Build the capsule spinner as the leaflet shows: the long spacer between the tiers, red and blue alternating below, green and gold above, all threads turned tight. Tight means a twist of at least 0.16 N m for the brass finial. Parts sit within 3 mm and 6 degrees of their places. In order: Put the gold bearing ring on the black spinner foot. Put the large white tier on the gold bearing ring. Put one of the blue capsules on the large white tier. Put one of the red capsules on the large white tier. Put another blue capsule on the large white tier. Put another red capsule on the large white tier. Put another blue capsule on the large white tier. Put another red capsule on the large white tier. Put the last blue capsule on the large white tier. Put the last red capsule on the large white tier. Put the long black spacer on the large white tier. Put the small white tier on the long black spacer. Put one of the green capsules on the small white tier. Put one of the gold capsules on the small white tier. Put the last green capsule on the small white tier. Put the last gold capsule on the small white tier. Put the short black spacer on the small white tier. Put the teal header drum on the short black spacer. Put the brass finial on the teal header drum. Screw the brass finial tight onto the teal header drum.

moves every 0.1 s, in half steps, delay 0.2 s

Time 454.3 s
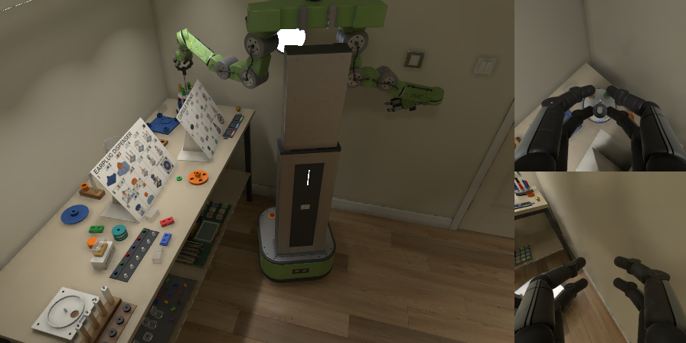C540 R688747688444554563575500567040t518472647i518528646m482528646r482472647e652685640 L393709743475581553590500543015t518516647i518485646m482484647r482516647e465678662

L492506514
L490508518m500515493
L490510518r500484494
L493510513
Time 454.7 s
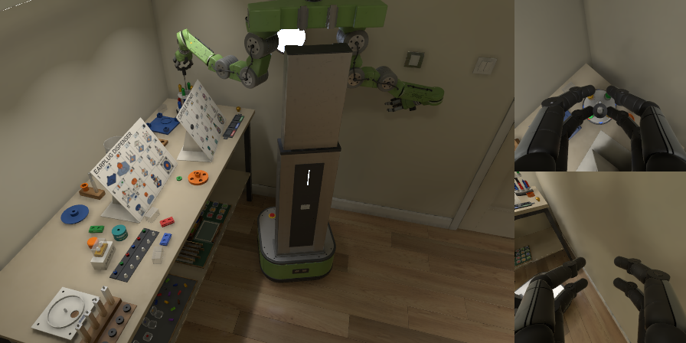C540 R688747688444554563575500567040t518472647i518528646m482528646r482472647e652685640 L392710746475581553590500543015t518516647i518485646m482484647r482516647e464677664

L497512506
L500518500m500515494
L500524497
L500538497r500484493
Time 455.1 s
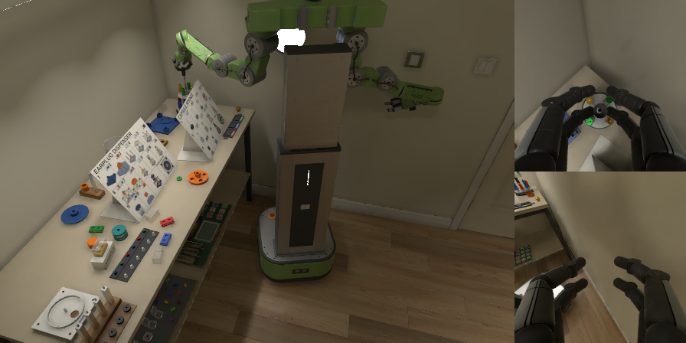C540 R688747688444554563575500567040t518472647i518528646m482528646r482472647e652685640 L390713748475581553590500543015t518516647i518485646m482484646r482517647e463677665

L500554497
L500572497r500483493
L500578497
L500568497
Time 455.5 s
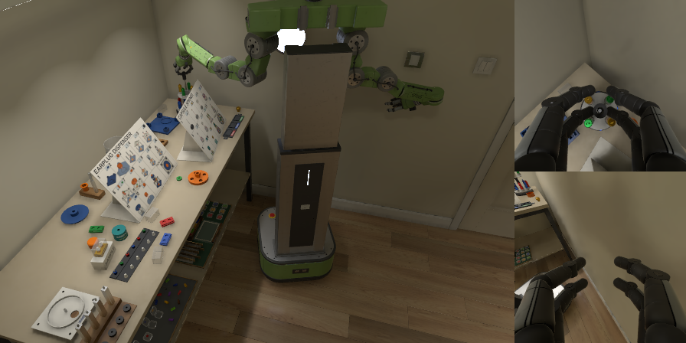C540 R688747688444554563575500567040t518472647i518528646m482528646r482472647e652685640 L390722748475581553590500543015t518516647i518485646m482484646r482516647e464681664

L500550497
L501528499m500515495
L501514499t500503500i500497500m500512495r500486494
Lt500508500i500491500m500506496r500492495
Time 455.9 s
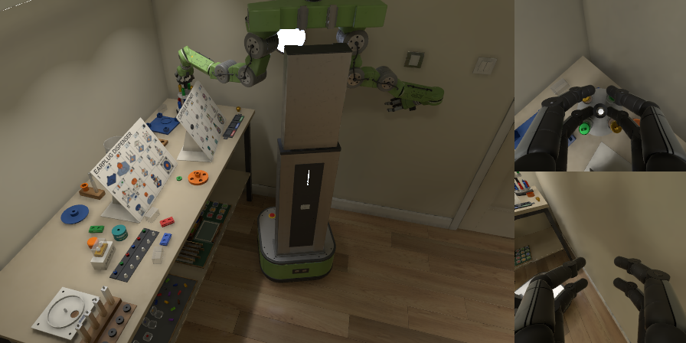C540 R688747688444554563575500567040t518472647i518528646m482528646r482472647e652685640 L390736748475581553590500543015t518516647i518485646m482484646r482516647e464685664

Lt500509500i500491500m500504496r500495495
Lm500503496r500497495
Lm500502498r500499497
Lm500500499r500500499
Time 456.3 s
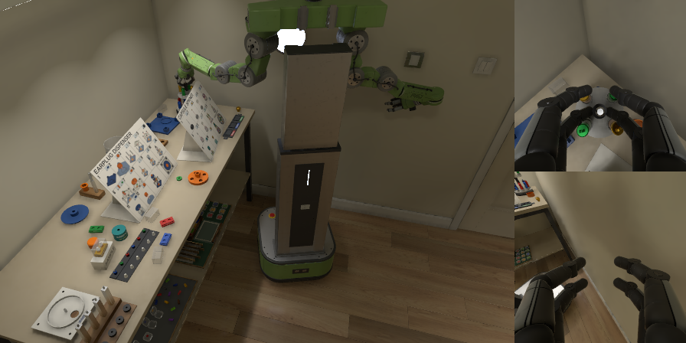C540 R688747688444554563575500567040t518472647i518528646m482528646r482472647e652685640 L391737748474581553590500544030t518524647i518477646m482482645r482516645e464685664

Li500499500m500499500r500501500
Lm500498500r500502501
Lm500497501r500503501
Lm500495502r500505502
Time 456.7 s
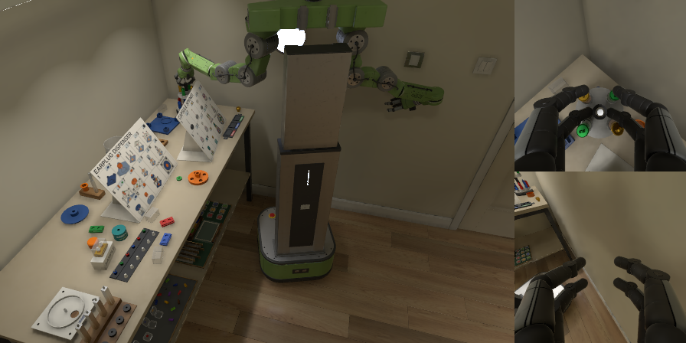C540 R688747688444554563575500567040t518472647i518528646m482528646r482472647e652685640 L391737748474581553590500543034t518525647i518475647m482481644r482518643e464685664

Lm500495502r500506503
Lt500501500i500498500m500495502r500506502
Lm500496501
Li500499500
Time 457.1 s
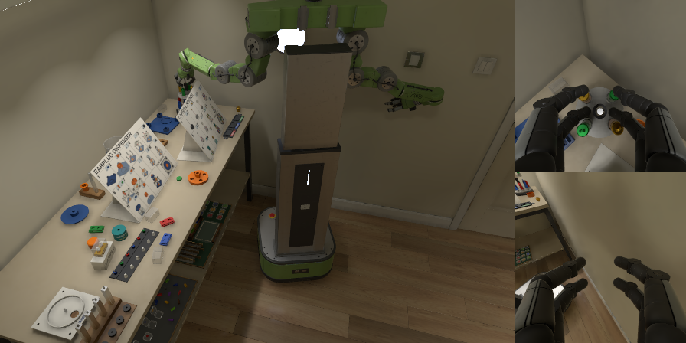C540 R688747688444554563575500567040t518472647i518528646m482528646r482472647e652685640 L391737748474581553590500544034t518525647i518475647m482477646r482523646e464685664

hold
hold
L501492493
L503482489
L508464477
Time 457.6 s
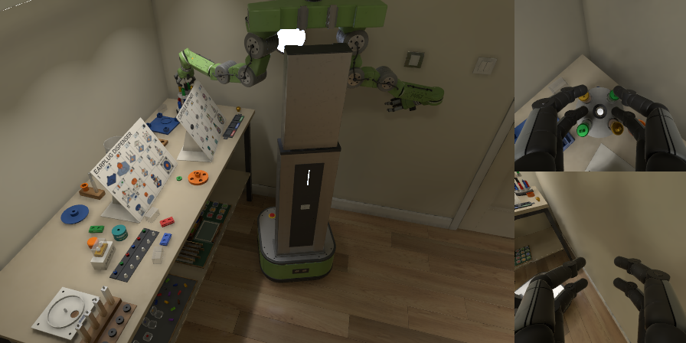C540 R688747688444554563575500567040t518472647i518528646m482528646r482472647e652685640 L391736748474581553590500543036t518526647i518474647m482474647r482526646e464685664

L515446467
L517430463
L515420467t500503500i500498500m500498500r500503500
L508410480t500508500i500492500m500492500r500508500
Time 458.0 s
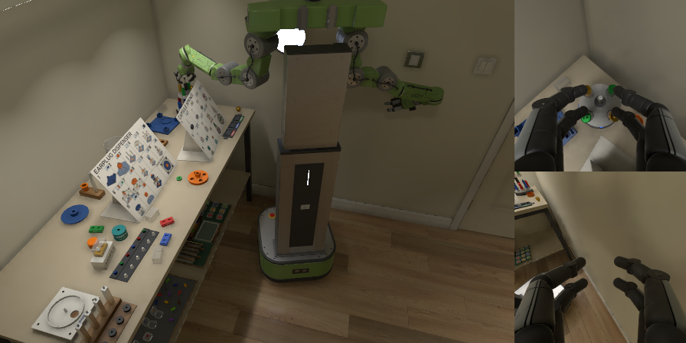C540 R688747688444554563575500567040t518472647i518528646m482528646r482472647e652685640 L393726743474581553590500544036t518526647i518474647m482474647r482526646e468685660

L503410491t500513500i500487500m500487500r500513500
L500424497t500513500i500486500m500486500r500513500e490472507
L499448499e492482506
L499472499i500495500r500505500e496490504
